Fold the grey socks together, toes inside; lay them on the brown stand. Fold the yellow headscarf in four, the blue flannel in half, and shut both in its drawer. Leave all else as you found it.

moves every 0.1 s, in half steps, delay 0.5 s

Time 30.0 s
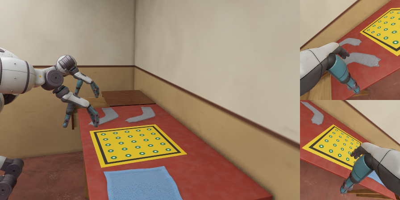C515 R418609519499600499597501526119t521486652i530630654m506630655e309535436 L395606641499600500404499474119t522514652i530370654m506370654e320577736

hold
B501502500
B505506498
B510512497
B516518495
B520524494
B524528492
B527532491
B530535491
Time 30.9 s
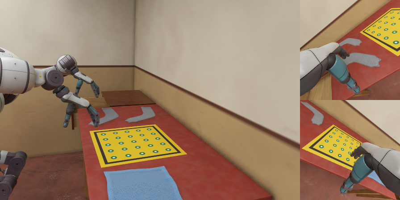C515 R419609519500600500597500526119t521486652i530630654m506630655e309535437 L395606642500600501403500474119t522514652i530370654m506370654e320577737

B532537490
B532537490
B532537490
B530535491
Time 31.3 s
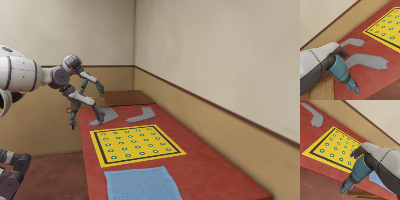C515 R423609528499600500597501524119t521486652i530630654m506630655e311535447 L402606651499600500403500476119t522514652i530370654m506370654e328577746

B528533491
B525529492
B522525493
B518520495
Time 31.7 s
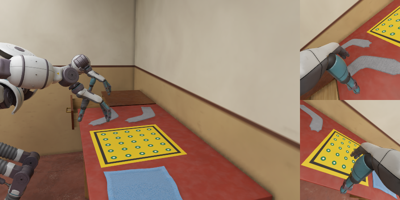C515 R431609541499600499598501521119t521486652i530630654m506630655e316535462 L413606665499600500402499479119t522514652i530370654m506370654e341577761

B513515496
B507509498
hold
hold
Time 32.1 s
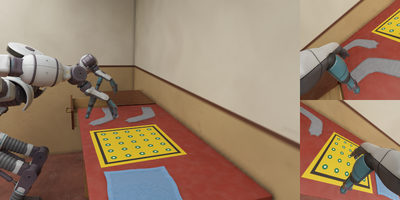C515 R437609552499600499598501519119t521486652i530630654m506630655e321535477 L423606676499600500402499481119t522514652i530370654m506370654e354577775

hold
hold
hold
hold
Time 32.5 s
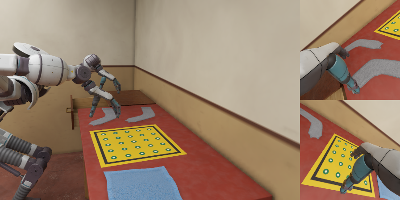C515 R441609557499600499598501518119t521486652i530630654m506630655e324535484 L427606681499600500402499482119t522514652i530370654m506370654e360577781

hold
hold
hold
Ri498500500m500485500
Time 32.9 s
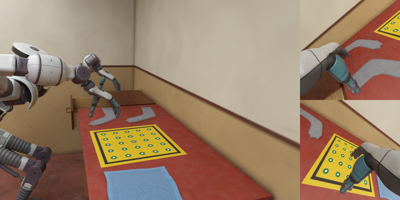C515 R440609556499600500598501518119t521486652i530630654m506630655e324535484 L427606680499600500402499482119t522514652i530370654m506370654e360577781

Ri495500500m500452488
Ri493500499m502432459
Ri494500499m503446442
Rm503475454
Rm501494479
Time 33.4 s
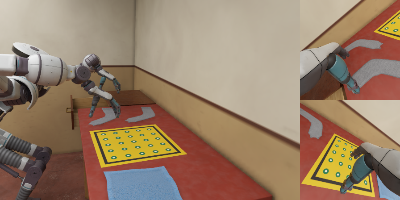C515 R440609557499600500598501518119t521486652i530630654m506630655e324535484 L427606680499600500402499482119t522514652i530370654m506370654e360577781

Rm500499494
hold
hold
R510506527500494500500t500501500i500493502 L523508510500514500500t500499500i500501500m500501500
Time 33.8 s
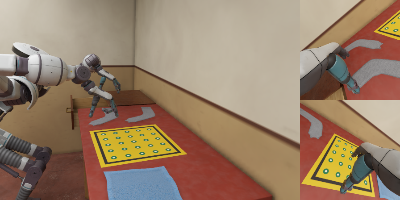C515 R440609557499600500598501518086t521486652i522629653m508557605e324535484 L427606681499600500402499482119t522514652i530370654m506370654e360577781

R522514556500488500500t500504501i500488502 L546516521499528498500t500496501i500504501m500505500
R530520573500486500500t500507501i500487501 L561522532499536498500t500493501i500507501m500508500
R530518573502486499500t500509501i500488500 L562522533499536498500t500491501i500509501m500510500
R527516570502486499500t500511500i500490500 L559520528498538497500t500490500i500510500m500510500e479528518
R525516566502486499500t500511500i500490500 L555518526498538497500t500489500i500510500m500511500
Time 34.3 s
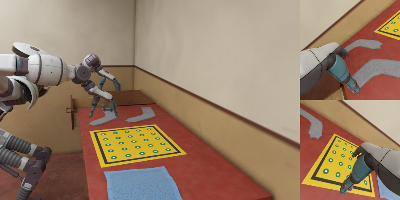C515 R440609557499600500598501518085t521486652i522629653m508555593e324535484 L427606681499600500402499482119t522514652i530370654m506370654e360577781

R525516566502486499500t500511500i500490500 L556516528498538497500t499489500i500510500m500511500
R528516567502486499500t500510500i500494500 L556518528496536498500t500489500i500510500m500511500
R529516566502488499500t500511500i500494500e555480544 L556520528496536498500t500489500i500510500m500510500
R526516565503488498500t500505500i500499500e552482543 L555520526498538497500t500489500i500510500m500511500
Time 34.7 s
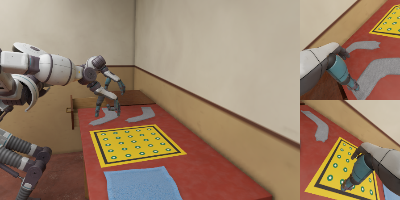C515 R445612570499600499596501527070t522494653i522614654m508555593e335532489 L437610686500600501400500504108t522506653i530379655m506378654e356583785

R524514565503486498500t500506500i500492500m500500499e551488542 L554518525498538497500t500499500i500501500m500501500
R524516562502486499500t499500500i500499500m500499500 L554518525498536497500t500490499i500507499m500504499
R527516562502488499500t500503500 L554518525498536497500t500501500i500502500m500502500
R528516564502488499500t500506500i500496500m500500499 L554520525499538498500t500497500i500504500m500505500
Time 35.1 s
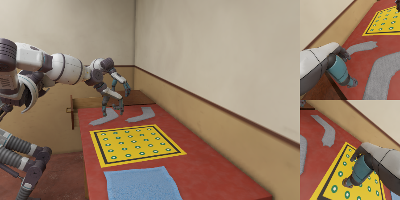C515 R451616583500600499593501536051t522507653i522602654m508555593e348527497 L449613691500600499405501531080t521493653i530392655m506392654e354589787

R526516565502486499500t501514499i501487499m500500496e552508536 L555520526499538498500t500494500i500504500m500502500
R525516564502486499500t500501500i500501500m500501500e554528522 L554520525499536498500t501483498i500511498m500504499
R525516564502486499500i499506500m500500502e554530522 L554520525499536498500t500499500i501500500m500501500
R527516562503488498500e554534522 L556518525500536497500t500505501i500496501
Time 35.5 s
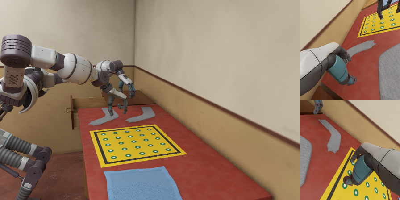C515 R456619597500600500589500545040t521514653i522596654m508554593e359524507 L460617696501600497416503555064t521484653i530400655m506399654e356594786

R526516565502488499500e555538524 L556520525499538496500m500499501
R528518567502486499500e557546522 L556522528499538498500t500504500
R529518568502486499500e556548525 L558520527499536498500
R527518570503486498500e556550528 L560520527500536497500
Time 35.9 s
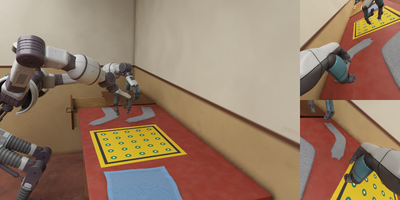C515 R461622610501600500585499553028t522523653i522590654m508554590e370525515 L471621701501600496434504575049t522475653i530407654m506404654e362599781

R526516568502486499500e554550529 L559522526500536497500
R527516562502486499500e546536535 L554518522500534497500
R517510540e528516527 L534512512502520499500
R505504516e509506508
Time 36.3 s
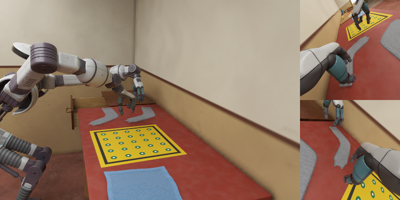C515 R467626624501600501579499561038t521518653i521598654m508554593e382533520 L482625707501600494457506590055t521480654i530404655m506404655e372602771

Re499500498 L500496503
hold
hold
hold
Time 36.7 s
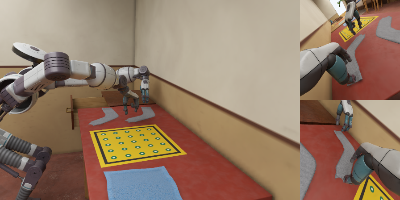C515 R473629638501600501573498569038t521517653i521598654m508554593e393542527 L494629712501600492481508598056t521480653i530404655m506404655e385599754

R503502498 L501502502
L501502502
R502500499
hold
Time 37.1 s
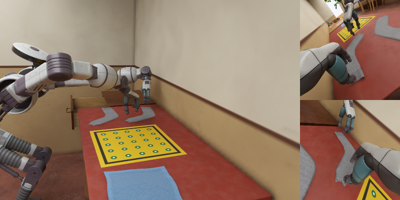C515 R473629640502600502572498569038t521517653i521598654m508554593e394543529 L496629712501600493484507598056t521480653i530404655m506404655e387598751

hold
hold
R502522503e510522497 L503520500500502500500
R505542504e518540494 L507540502
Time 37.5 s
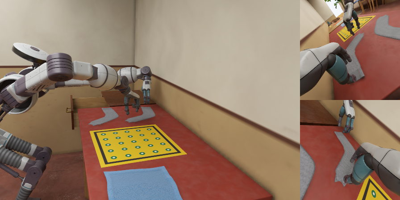C515 R474630640502600502572498569038t521517653i521598654m508554593e394543528 L496630713501600493484507598056t521480653i530404655m506404655e387598750

R508552501e519538498 L511552502
R510542503e514526502 L511544502
R502530503 L504530502
R500524500 L500522503
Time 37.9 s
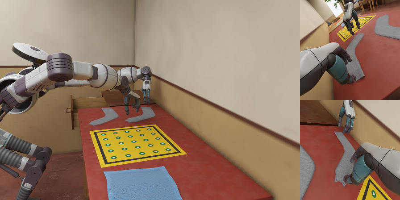C515 R474630640502600502572498569038t521517653i521598654m508554593e394543529 L496630713501600493484507598056t521480653i530404655m506404655e387598750

R499520498 L500518503
R500520500 L500520500
R500512500
hold
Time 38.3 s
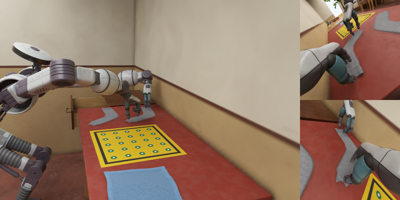C515 R475638640501600502572498569038t521517653i521598654m508554593e398550528 L498639713501600493485507599056t521480653i530404655m506404655e389602748

R503512500 L503514500
hold
Rt501502500i500499500 Lt500498501i500503500m500502500
R503510500t501504500i501497500 L503512500t501497500i500503499m500501499
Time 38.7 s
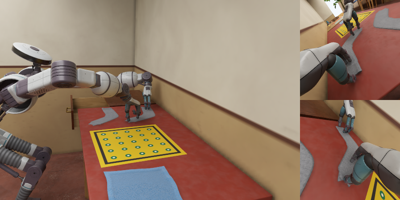C515 R475642641502600502572498569038t521518653i521598654m508554593e399551529 L498642713501600493484507599056t521480653i530404655m506404655e388604748

Rt501509500i501492500m500500497 L503512498t501493500i500505499m500502500
R503508500t501514499i501488499m500499496 Lt501489499i500507499m500503499
Rt501515499i501488499m500499496
Rt501513498i501490498m500500496 L502510496t501487498i500505499m500504499
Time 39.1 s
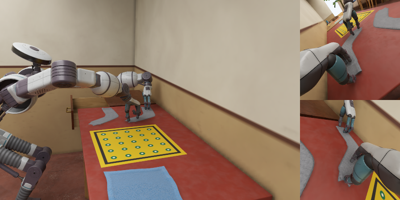C515 R475642641501600501572498569038t521518653i521598654m508554593e399551529 L498642713501600494484506599056t521481653i530404655m506404655e388603748

Rt501510499i501492499m500500496 L504510495t501492499i500503500m500503500
Rt501508499i501494499m500500496 Lt501492499i500504500m500504500
Rt501506500i501495500m500500496 L502508496t500496500
Rt500505500i500496500m500500496 L502508496t500492499i500505499m500504500
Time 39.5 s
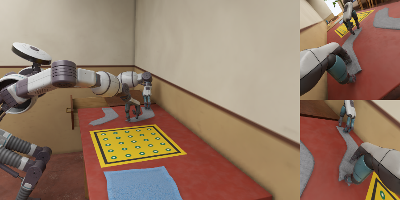C515 R475642641501600501572498569028t521524653i522590654m508554590e399551529 L498642713501600495484506599050t521478653i530409654m506406654e389603748

Rt500504500i500496500m500500496 L502508496t500492499i500505499m500504500
Rt500503500m500501497 L502508496t500492499m500504500
Rt500503500i500497500 L501506494i500503500m500504500
Rm500502499 Lt500495500i500503500m500504500
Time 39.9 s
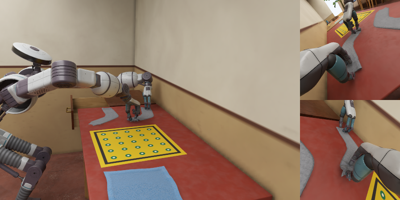C515 R475642641501600502572498569009t522537651i523580653m509554585e399551529 L498642713501600494484506599035t522468652i530415654m506411653e389604747

Rt500502500i500497500 L502506496i500504500
Rt500505499i501495499 Lt500495499i500504499m500503499
Rt500505499i501494499 L502506496t500495499i500504500m500504500
Rt500506499i501494499 Li500503500
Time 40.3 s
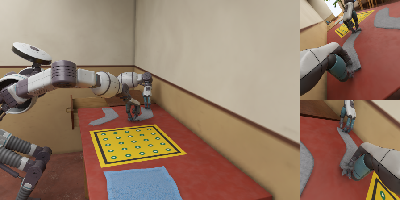C515 R475642641502600502572498569002t522542651i524575653m509554580e399551529 L498642712501600494484506599023t522461651i530420653m506415653e389604747

Rm500500499 L501504494t500497500m500503500
Rt500505499i500495499 Lt500497500i500503500m500503500
Lt500497500
R500502500t500505499i501494498 L500504497t500497499i500503499m500503499
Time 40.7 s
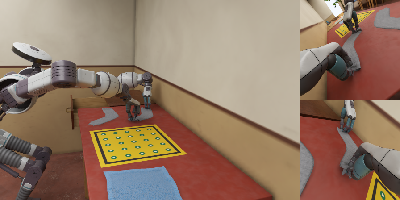C515 R475642641502600502572497569000t522545651i524573653m509556579e399551529 L498642712501600494484507599014t522457651i530425653m506419653e389604747

Rt500506499 L502504496t500496499i500504499m500503499
R500500500i501493498
Lm500502500
R500498500t500506498i501492498
